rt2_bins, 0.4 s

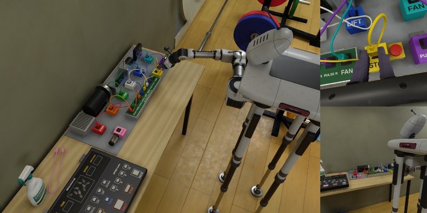R 807 -251 950, 70 1 -71, 1 -100 0, 17. Base. Camera 209 1309 2415, 23 -62 -75, -92 -39 4

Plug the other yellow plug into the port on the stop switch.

0 133 128 123 129 127 128 255 128 128 128
